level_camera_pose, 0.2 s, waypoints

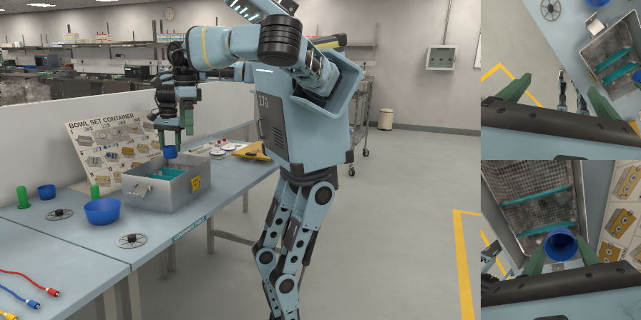R -270 347 1339, 0 100 0, -93 0 36, 58. L -158 206 1039, 0 100 0, -29 0 96, 110. Base. Camera 510, 0 28 96, 100 -1 0
R432587585500600500407500536058 L460551510500600500471500596110 B500500500

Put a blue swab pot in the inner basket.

R428596573500600500407500537049 L460552510
